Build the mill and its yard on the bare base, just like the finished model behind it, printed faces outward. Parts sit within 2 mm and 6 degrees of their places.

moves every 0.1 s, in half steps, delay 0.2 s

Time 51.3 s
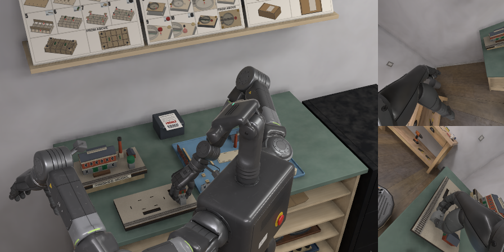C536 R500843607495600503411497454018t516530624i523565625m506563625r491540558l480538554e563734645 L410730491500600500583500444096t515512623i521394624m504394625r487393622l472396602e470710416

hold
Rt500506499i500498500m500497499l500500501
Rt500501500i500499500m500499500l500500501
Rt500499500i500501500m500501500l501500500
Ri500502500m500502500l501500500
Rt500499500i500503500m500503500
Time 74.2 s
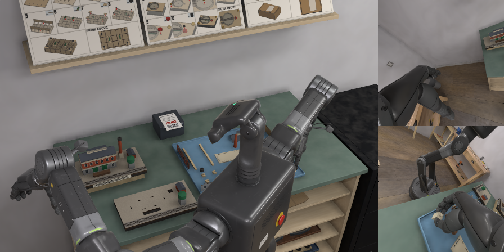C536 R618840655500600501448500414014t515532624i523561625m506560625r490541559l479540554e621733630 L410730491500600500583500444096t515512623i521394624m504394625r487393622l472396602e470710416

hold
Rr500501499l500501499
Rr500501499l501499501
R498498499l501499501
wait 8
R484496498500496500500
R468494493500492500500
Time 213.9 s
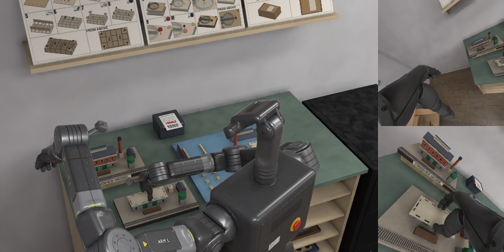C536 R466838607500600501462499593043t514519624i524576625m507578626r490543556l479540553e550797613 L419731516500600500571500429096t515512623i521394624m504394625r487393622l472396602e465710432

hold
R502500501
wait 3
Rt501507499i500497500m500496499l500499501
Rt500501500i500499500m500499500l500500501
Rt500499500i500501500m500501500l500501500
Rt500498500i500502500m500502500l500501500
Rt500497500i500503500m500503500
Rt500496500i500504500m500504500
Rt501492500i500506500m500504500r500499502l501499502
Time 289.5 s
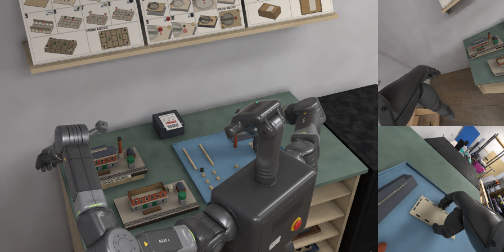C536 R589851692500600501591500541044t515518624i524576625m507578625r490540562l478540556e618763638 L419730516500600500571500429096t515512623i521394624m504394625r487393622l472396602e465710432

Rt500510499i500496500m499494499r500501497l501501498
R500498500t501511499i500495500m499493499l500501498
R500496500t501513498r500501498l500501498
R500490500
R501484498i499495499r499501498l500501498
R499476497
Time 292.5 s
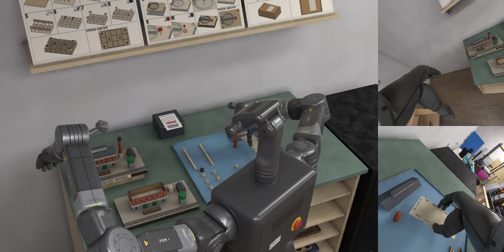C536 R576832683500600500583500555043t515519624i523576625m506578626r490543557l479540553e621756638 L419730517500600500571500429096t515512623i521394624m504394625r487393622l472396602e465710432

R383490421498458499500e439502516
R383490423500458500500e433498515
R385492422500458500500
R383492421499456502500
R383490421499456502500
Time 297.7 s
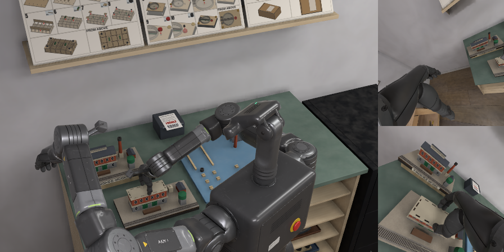C536 R466829607498600500461500592043t515519624i523575625m506578625r490543557l479540553e543760624 L419731516500600500571500429096t515512623i521394624m504394625r487393622l472396602e465710432

R502498501
hold
R502498501
hold
hold
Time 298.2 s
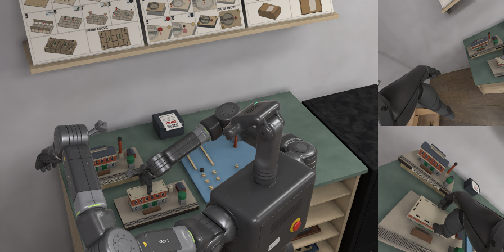C536 R466829607498600500461500592043t515519624i523575625m506578625r490543557l479540553e543760624 L419731516500600500571500429096t515512623i521394624m504394625r487393622l472396602e465710432

hold
R504496500
R504494500
R503492499
R504490502
R507492509
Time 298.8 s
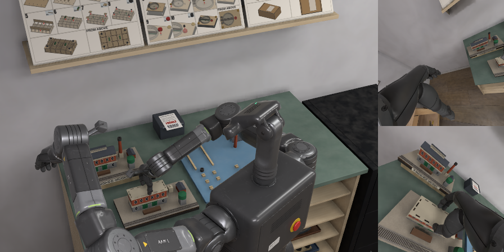C536 R467829607498600500461500592043t515519624i523575625m506578625r490543557l479540553e543760624 L419731516500600500571500429096t515512623i521394624m504394625r487393622l472396602e465710432

R511494520
R510498517
R506500507
hold
hold
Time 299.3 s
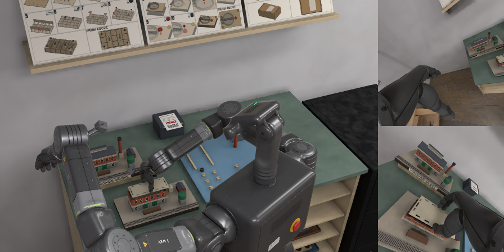C536 R468828610498600500461500592043t515519624i523575625m506578625r490543557l479540553e545759625 L419731517500600500571500429096t515512623i521394624m504394625r487393622l472396602e465710432

hold
hold
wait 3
R501498498
R499498493
R498500488
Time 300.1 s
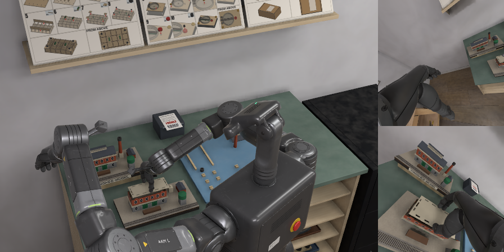C536 R468828610498600500461500592043t515519624i523575625m506578625r490543557l479540553e545760625 L419731516500600500571500429096t515512623i521394624m504394625r487393622l472396602e465710432

R498500488
R498498488
R498498490
hold
hold
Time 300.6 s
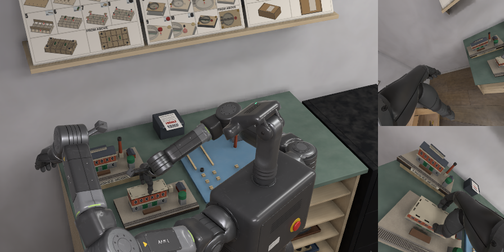C536 R467829607498600500461500592043t515519624i523575625m506578625r490543557l479540553e543760624 L419731516500600500571500429096t515512623i521394624m504394625r487393622l472396602e465710432

hold
R504500502
R504502502
R504502502
R504502502
R504502502
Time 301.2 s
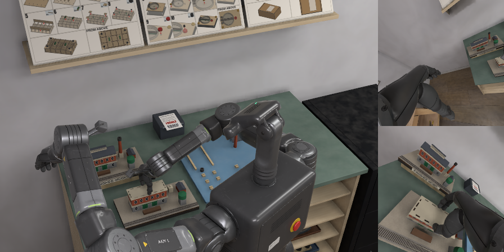C536 R466829607498600500461500592043t515519624i523575625m506578625r490543557l479540553e543761624 L419731516500600500571500429096t515512623i521394624m504394625r487393622l472396602e465710432

hold
R502502501
hold
R503502499
hold
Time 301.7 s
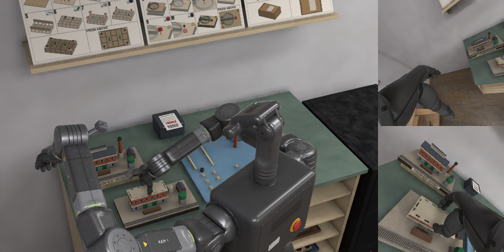C536 R466830607498600500461500592043t515519624i523575625m506578625r490543557l479540553e543761624 L419731516500600500571500429096t515512623i521394624m504394625r487393622l472396602e465710432

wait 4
Rt501508499i500497500m500495499l500499501
Rt500502500i500499500m500499500l500500501
Rt500499500i500501500m500501500l500501500
Rt500498500i500502500m500502500l500501500
Rt500497500i500503500m500503500
Rt500496500i500504500m500504500
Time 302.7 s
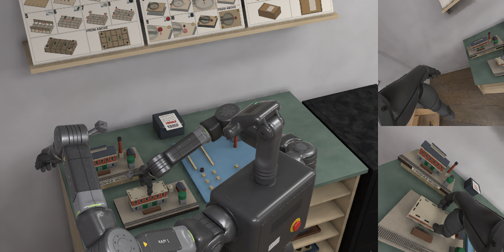C536 R466830607498600500461500592044t515518624i523576625m506578625r490543556l478541553e543761624 L419731516500600500571500429096t515512623i521394624m504394625r487393622l472396602e465710432

Rt500493500i500506500m500505500r500499502l501500501
Rt500493500m500502500r500498504l501498503
Rt500494500r500499504
Rt500496500i501500500m500499500r500497504l501498503
Rt500498500r500499505l500500502
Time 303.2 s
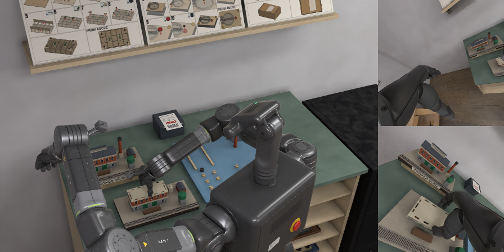C536 R466831607499600500461500592057t515511624i523582625m506583625r490541560l479539555e543761624 L419731516500600500571500429096t515512623i521394624m504394625r487393622l472396602e465710432

Rt500501500i500499500l500500502
Rt500502500r500501504
Rr500500502l500500502
R502496501t500502500
R502488501
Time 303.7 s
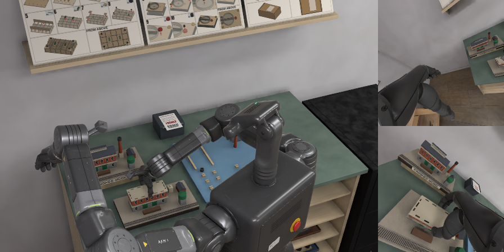C536 R466831607498600500461500592056t515511624i524582625m506582625r490540566l479538558e543761624 L419731516500600500571500429096t515512623i521394624m504394625r487393622l472396602e465710432

R504472502l500501501
R504444500e502466505
R504430502e502456505
R503450499
R503482499
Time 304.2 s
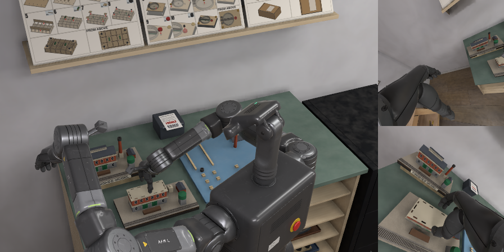C536 R466821608498600500461500592055t515512624i523582625m506582625r490540566l478539560e544756625 L419731516500600500571500429096t515512623i521394624m504394625r487393622l472396602e465710432

hold
hold
R502506501t500496500i500504500m500503500
R503516499501500498500t500491500i500510500m500509500
R504520500t500491500
R504518500501500498500
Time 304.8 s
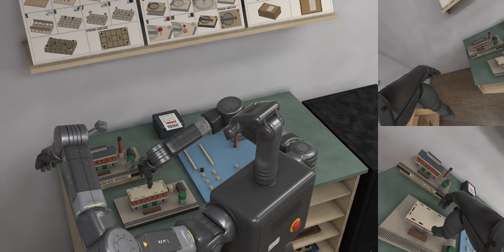C536 R466820607499600500461500592058t515510624i523583625m506584625r490540566l478539560e544755625 L419731516500600500571500429096t515512623i521394624m504394625r487393622l472396602e465710432

R504516502
R503512499
R502506501
hold
hold
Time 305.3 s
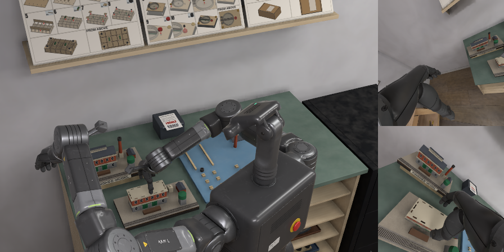C536 R467825607500600500461500592074t515502624i524591625m506591625r490540566l478539560e543758624 L419731516500600500571500429096t515512623i521394624m504394625r487393622l472396602e465710432

hold
R503514499
R503530499
R504542500
R504538502
R502530501
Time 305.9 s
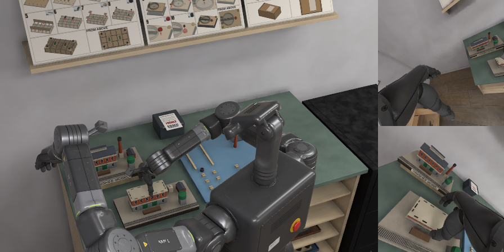C536 R467829607500600500461500592074t515502624i524591625m506591625r490540566l478539560e543761623 L419731516500600500571500429096t515512623i521394624m504394625r487393622l472396602e465710432

R503522499
hold
hold
hold
Rt500503500i500497500m500497500
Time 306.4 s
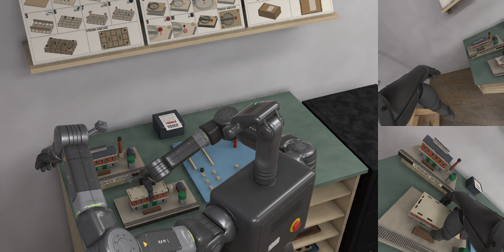C536 R467835607500600500461500592074t515502624i524591625m506591625r490540566l478539560e543764623 L419731516500600500571500429096t515512623i521394624m504394625r487393622l472396602e465710432

Rt500509500i500491500m500492500
Rt500512500i500488500m500488500
Rt500512500i500488500m500488500
Rt501500500i500498500m500497500
Rt500503500i500499500m500499500r500501499l501500498
Rr500500497
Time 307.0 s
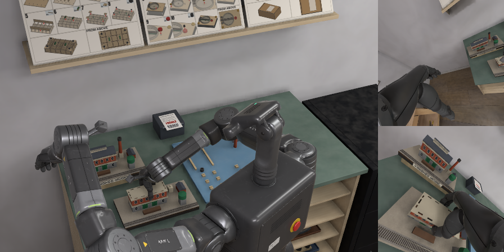C536 R467835607500600500461500592052t515513624i524579625m506579626r490540566l478539560e543764623 L419731516500600500571500429096t515512623i521394624m504394625r487393622l472396602e465710432

Rt500505500i500498500l501500497
Ri500497500m500498499r500500497
Ri500496500m500497499l500500498
Rt500504500r500501498l500501498
hold
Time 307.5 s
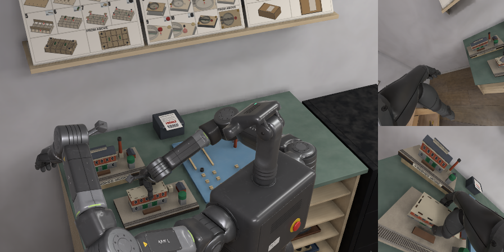C536 R467835607500600500461500592051t515514625i524580625m506580625r490540562l479539557e543764623 L419731516500600500571500429096t515512623i521394624m504394625r487393622l472396602e465710432

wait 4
Rt500502500i500499500m500499500
Rt500499500i500499500m500499500
Ri500501500m500501500
Rt500498500i500502500m500502500
Rt500498500i500503500m500503500
Rt500497500i500503500m500503500
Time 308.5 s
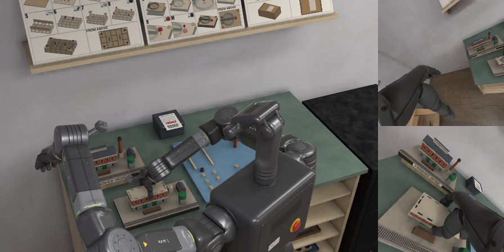C536 R467835607500600500461500592053t515512625i524580626m506580625r490541561l479540555e543764623 L419731516500600500571500429096t515512623i521394624m504394625r487393622l472396602e465710432

Rt500492500i500509500m500508500r500500502l500500502
Rt500492500i500509500m500509500
hold
Rr500500502l500500502
hold
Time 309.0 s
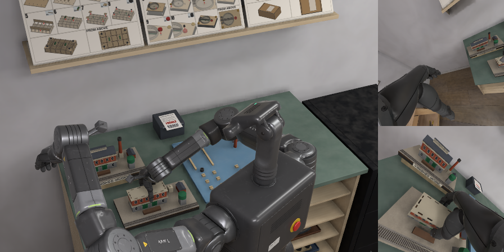C536 R467835607500600500461500592072t515504625i524590626m506590625r491541563l479540557e543764623 L419731516500600500571500429096t515512623i521394624m504394625r487393622l472396602e465710432

Rr500500502
Rr500500502l500499501
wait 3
R503494499
R503484499e499484502
R502472501
R502462501
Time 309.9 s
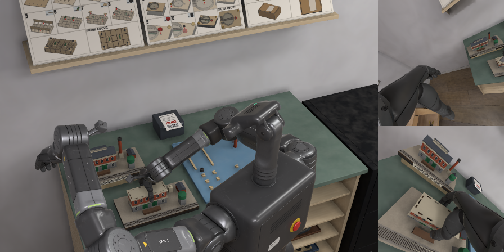C536 R467834607500600500461500592073t515502625i524591626m506591625r491541566l478539559e542763623 L419731516500600500571500429096t515512623i521394624m504394625r487393622l472396602e465711432

R503456499498500499500
R503458499
R504468502
hold
hold
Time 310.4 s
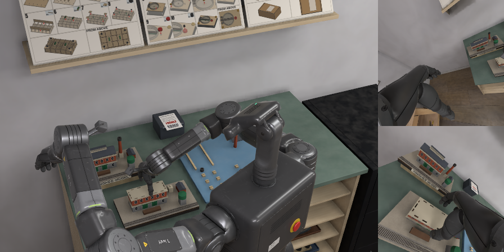C536 R467825607500600499461501592073t515502625i524591626m506591625r491541566l478539559e543758624 L419731516500600500571500429096t515512623i521394624m504394625r487393622l472396602e465711432

hold
R502498501
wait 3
Rt500498500i499503500m500495499
Rt500494500i496507500m499474490
Rt500489499i493512499m499459473
Rt500488498i493511498m500461457
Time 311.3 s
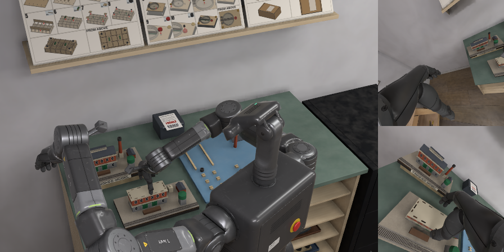C536 R467825607500600499461501592073t515500625i523594626m506583623r491541566l478539559e543758624 L419731516500600500571500429096t515512623i521394624m504394625r487393622l472396602e465711432

Ri495507498m501477464
hold
Rm500498493
Rm500500494
hold
